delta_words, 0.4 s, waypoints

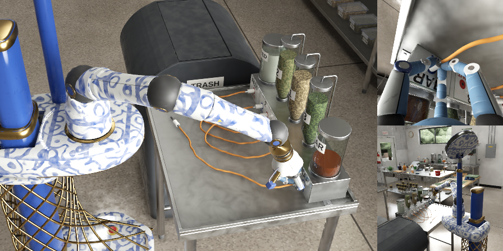R 346 1160 1141, 38 91 15, -35 -1 94, 9, tips 0 -17 145, 6 8 143, -7 9 143. Base. Camera 1205, 1 63 77, 100 -2 0

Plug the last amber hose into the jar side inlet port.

R left 11 up 8 near 3 tipaway 0 open 24t500493502i518505505m487503503 B501500501
